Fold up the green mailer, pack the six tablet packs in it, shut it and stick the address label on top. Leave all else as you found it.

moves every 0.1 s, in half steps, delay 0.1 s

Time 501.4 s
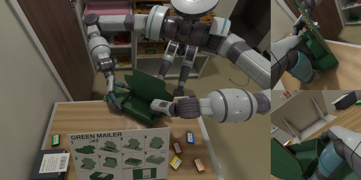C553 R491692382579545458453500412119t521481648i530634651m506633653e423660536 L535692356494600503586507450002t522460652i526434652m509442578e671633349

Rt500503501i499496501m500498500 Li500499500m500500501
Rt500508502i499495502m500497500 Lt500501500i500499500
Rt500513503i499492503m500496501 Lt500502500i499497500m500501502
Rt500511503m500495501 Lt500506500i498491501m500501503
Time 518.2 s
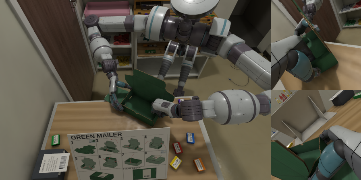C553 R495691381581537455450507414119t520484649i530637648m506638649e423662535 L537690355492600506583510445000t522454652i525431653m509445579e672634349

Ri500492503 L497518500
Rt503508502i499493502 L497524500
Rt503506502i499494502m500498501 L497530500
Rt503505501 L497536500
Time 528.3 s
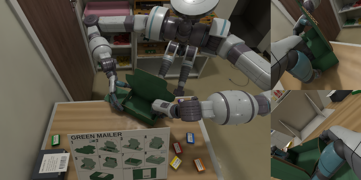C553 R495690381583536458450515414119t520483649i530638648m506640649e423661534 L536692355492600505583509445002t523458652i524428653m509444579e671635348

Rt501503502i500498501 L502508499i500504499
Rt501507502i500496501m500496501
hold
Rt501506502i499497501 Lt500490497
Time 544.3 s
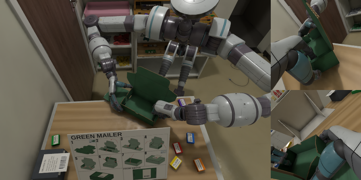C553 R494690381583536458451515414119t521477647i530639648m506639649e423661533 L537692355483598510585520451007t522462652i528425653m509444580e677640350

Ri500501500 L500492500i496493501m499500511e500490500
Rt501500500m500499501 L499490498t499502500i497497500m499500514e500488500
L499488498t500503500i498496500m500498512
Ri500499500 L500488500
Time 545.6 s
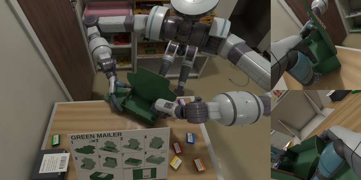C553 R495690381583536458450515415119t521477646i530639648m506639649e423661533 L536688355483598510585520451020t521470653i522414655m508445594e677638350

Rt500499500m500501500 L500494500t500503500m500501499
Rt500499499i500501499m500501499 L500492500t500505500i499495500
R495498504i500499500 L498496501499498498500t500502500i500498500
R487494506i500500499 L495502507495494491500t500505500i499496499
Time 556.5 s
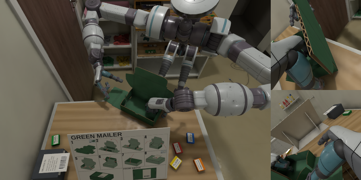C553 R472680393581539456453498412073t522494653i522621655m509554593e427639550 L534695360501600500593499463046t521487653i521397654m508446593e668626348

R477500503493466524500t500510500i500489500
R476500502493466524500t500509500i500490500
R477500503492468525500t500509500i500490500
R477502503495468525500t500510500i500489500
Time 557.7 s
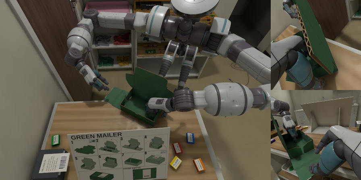C553 R460681398565576499524479405020t521529654i522585655m509554593e422651533 L534695360501600500593499463046t521487653i521397654m508446593e668626348

R476524518480472519500t500503500m500500501 Li501493501
R472534523473476514500t501507499i501495499m500500499
R472536526472476513500t500501500i500502500m500500499
R475540523472476513500t500499500i500502500m500500501 Li500493500
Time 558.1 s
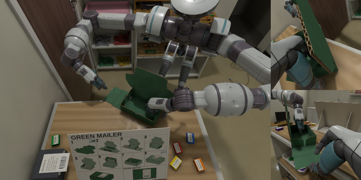C553 R455685402554584498544470416011t522535653i524579654m509554592e422651535 L534695360501600500593499463046t521487653i522397655m508446593e668626348

R478544521472476513500
R483548517472476513500m500500501
R490550513472476513500
R496552508472476513500
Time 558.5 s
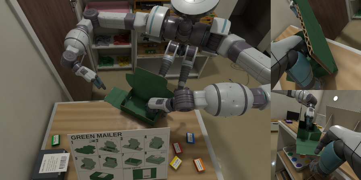C553 R451694406547588489561459432016t522532653i523583654m509554593e422651537 L534695360501600500593499463046t521487653i522397655m508446593e668626348

R499552506472476513500
R503556503475478513500
R505562503478482511500 Li500493499
R518548493485488504500
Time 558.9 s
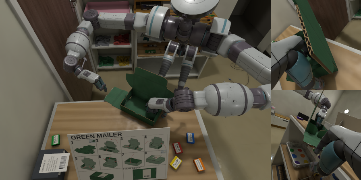C553 R451704407541588479574454451016t522532653i523583654m509554593e422654536 L534695360501600500593499463046t521487653i522397655m508446593e668626348

R532526482
R546508470497500497500
R550502469499500496500
R539484475499500496500i499503501e497504487
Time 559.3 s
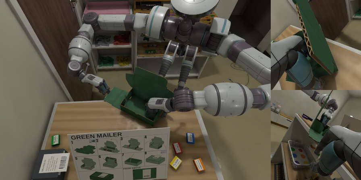C553 R457709403542587475575451456012t522532653i524576653m509554593e422658533 L533695360501600500593498463046t521487653i522397654m508446593e667626348

R532460482i498512502 Li499492500
R522442482i498514502
R518438480 Li499491500
R520442473500500500500t499498500i498512501 Li500492501
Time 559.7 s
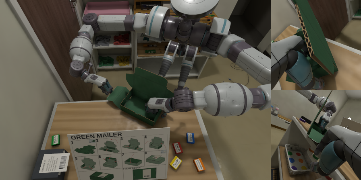C553 R463701400544586475575450457016t522532653i523583654m509554593e422657531 L534695360502600500593498463046t521487653i521396654m508446593e668626348

R523444468499500498500t500499500i499508501
R532446463496500493500t500497500i500502500
R541444461493502485500
R551450458489502480500i500498499e497514471
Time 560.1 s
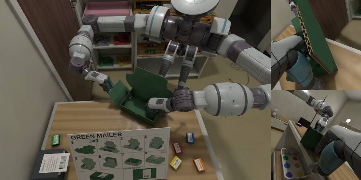C553 R469689394546585474573447458021t521530653i522591655m509554593e421659526 L534695360501600500593499463046t521487653i521396655m508446593e668626348

R554460458487500477500
R553474461488500479500i500499500
R552488465492500484500i500499500
R547500469495500491500
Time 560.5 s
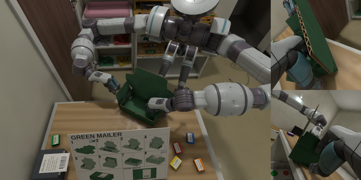C553 R480681386557575467565434462021t521529653i522588655m509554593e421664520 L534695360501600500593499463046t521487653i521397655m508446593e668626348

R544510472
R539518475t500503501i500499501e500512474
R533522478t500504499i500500501
R523522484505500509500t501512497i501491498m500500497
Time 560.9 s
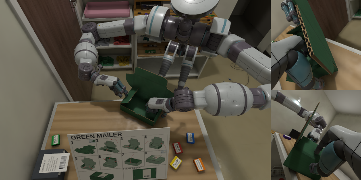C553 R489683381559573466563432463017t522531653i523584655m509554593e421667515 L534695360501600500593498463046t521487653i521397655m508446593e668626348

R515518490511500520500t502521495i503480495m500499496
R508512494516500529500t501512498i502487497m500500496
R506508495517500530500t500504500i500496499m500500496
R508512494516500529500t500499501i500503501
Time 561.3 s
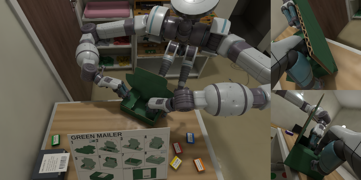C553 R491685380549583472572444459005t522540652i524577653m509554588e420664510 L534695360502600500593498463046t521487653i521397655m508446593e668626348

R508516494516500526500m500500499 Li500491499
R505518493516500526500
R503516495516500526500t501503500i500497500m500500501
R503514495516500529500e498478460
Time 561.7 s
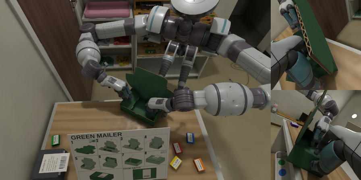C553 R491687379531593482581464453009t522538653i524580654m509554587e419661503 L534695360502600500593498463046t521487653i521396654m508446593e668626348

R503516495516500529500m500500501e498478460
R502516496513500523500
Rt500503499
R496510498i500497499 Li500493501
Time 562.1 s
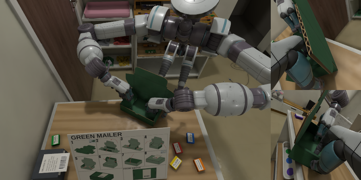C553 R492688379518598490585480451007t522538653i523579654m509554588e419658497 L534695360502600500593498463046t521487653i521396654m508446593e668626348

Rt501506499i501495499m500500499
Ri501494499m500500498
Rt501507499i501493499m500501497
Rt501508498i501492498m500501497
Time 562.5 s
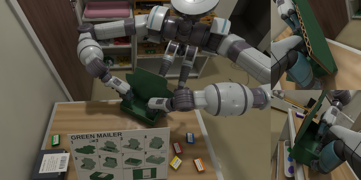C553 R492688379517598490585480451006t522540653i524578654m509554586e419658497 L534695360501600500593499463046t521487653i521397655m508446593e668626348

Rt500509498i501491498m500501497
Rm500500496 Li501493500
Rt501506499i501494499
Rt500504499i500497499m500500497
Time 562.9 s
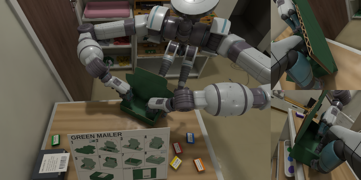C553 R491689379517598490585480451004t522541652i524576654m509555582e419658497 L534695360501600500593499463046t521487653i521397655m508446593e668626348

Rt500505499i500496499m500500499
Rt501511497i502490497
R496506498t501514496i502486496
R494510499t501516495i502485495m500500501
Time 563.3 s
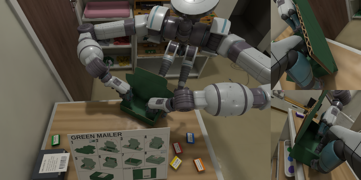C553 R491689379517598490585480451003t522541652i524575654m509555580e419658497 L534695360501600500593499463046t521487653i522397655m508446593e668626348

R496512501t501517495i502485495m500500502
R496512501501500502500t502517495i503484495 Li500492499
R496514498i503483494
Rt502517494i503481493
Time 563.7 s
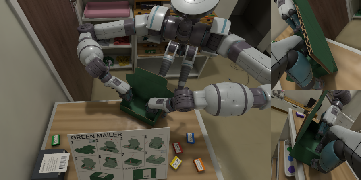C553 R491689380516598490585481451001t522544652i524575654m509555582e419658498 L534695360501600500593498463046t521487653i522396654m508446593e668626348

hold
Rt502519494i503480493m500500499
Rt502520493i503479492 Li500494501
Ri504478492
Rt503521492i504477491m500500499
hold
R497510500t501510497i502489497
R497502500t499497501i499503501m500499504
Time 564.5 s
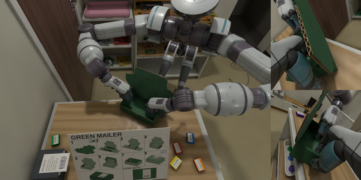C553 R491689380516598490585481451001t522544652i524575654m509555581e419658498 L534695360501600499593498463046t521487653i521397655m508446593e668626348

R497498497t500505499i501494498m500499511
R497498497t501514496i502485495m500500506
R496498498t502520493i504479492m500501499
Rt502520493i503481493m500500496
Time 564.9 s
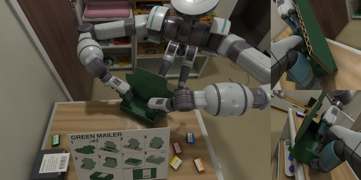C553 R491688380516598491585481451001t522543652i524575654m509555587e419658497 L534695360501600500593499463046t521487653i521397655m508446593e668626348

Rt502525490i504476490m500500496
Rt503527490i505475490m500500496
hold
Ri504475490m500500496
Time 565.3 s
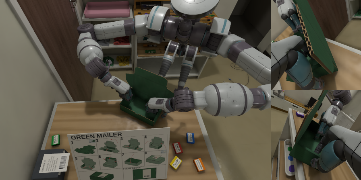C553 R490688379516598491585481451000t525544653i529574654m509555582e419658497 L533695360501600500593499462046t521487653i522397655m508446593e668626348

R500498500i501474489m500501497
hold
hold
Rt500519493i498481493
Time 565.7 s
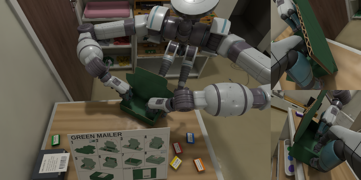C553 R490688379516598490585481450001t525544653i530574654m509556579e419658498 L533695360501600500593499462046t521487653i522397655m508446593e668626348

Rt499506498i498494498
Rt499500500i499501500 Li499493500
hold
Rt501500500i501501500
hold
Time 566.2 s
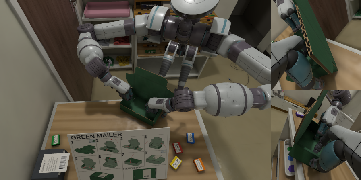C553 R491688379516598490585481451005t524541653i528577655m509556579e419657497 L534695360501600500593499462046t521487653i521397655m508446593e668626348

Rt501498499i501501499
Rt499494499i499504499m500499505
Rt497493500i497505500m500498509 Li499494500
Rt497495500i494505500m500498509
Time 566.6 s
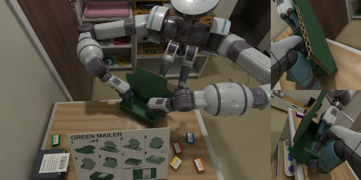C553 R491688380516598491585481451010t525537653i529581654m509555582e419657497 L534695360501600500593499462046t521487653i521397655m508446593e668626348

Rt498498500i495504500m499500507
R497508497t499500500i496502500m499501505
R497512497i496500500
R494510499
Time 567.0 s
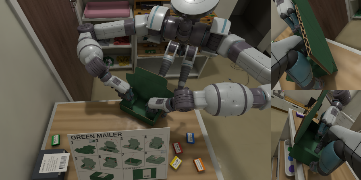C553 R491688380516598491585481451016t522534653i522587655m508554591e419658497 L534695360501600500593499462046t521487653i521397655m508446593e668626348

R493506501m500500501
R491502502i498497499
R491500502i498496499
R491498502i498494499 Li500494500
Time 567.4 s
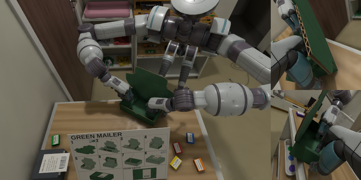C553 R490689380516598491585481451017t522534653i522589655m508554592e419658498 L534695360501600500593499462046t521487653i521397655m508446593e668626348

R491498502
R490500503i499492499
R491500502
R493502501i499490498
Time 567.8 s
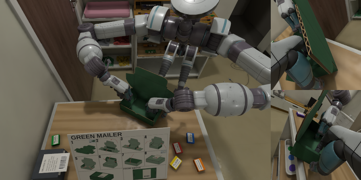C553 R489688381516598491585481451017t522534653i522588656m508554592e419657499 L534695360501600500593499462046t521487653i521396655m508446593e668626348

R494502499i499490498
Ri499489498
hold
Ri500489498 Li499495500
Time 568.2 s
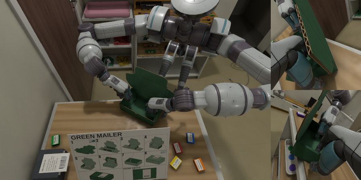C553 R489688381516598491585481451016t522534653i522587655m508554592e419657499 L534695360501600500593499462046t521487653i521396655m508446593e668626348

Ri500489497
Ri500489497
Ri500489497
Li500496500
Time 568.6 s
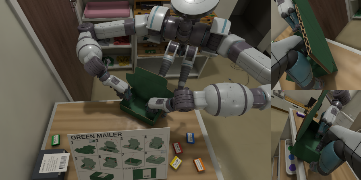C553 R489688381516598491585481451015t522534653i523584655m508554592e419657499 L534695360501600500593499462046t521487653i521396655m508446593e668626348

hold
hold
Ri500490498
Rt499497500i499493498
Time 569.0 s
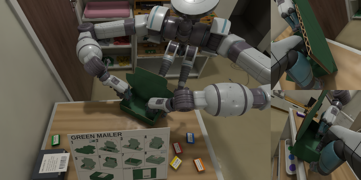C553 R489688381516598491585481451015t522534653i523584655m508554592e419657499 L534695360501600500593499462046t521487653i521396654m508446593e668626348

R503502495504500505500t499495500i498496498
R512500490507500512500i498497498
R521502485510500515500t500498500
R521506485510500518500i498499499
